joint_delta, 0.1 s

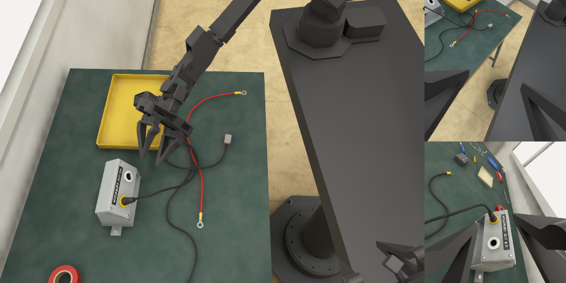R joints 30 37 85 111 30 -8, 571 -58 141, 47 83 -31, 52 2 85, 46. L joints 38 -32 130 34 51 127, 241 217 257, 15 -67 -73, -97 -22 0, 66. Camera 465 285 786, -4 -49 -87, -99 12 -2

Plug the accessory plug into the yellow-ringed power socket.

R500496506501501499500
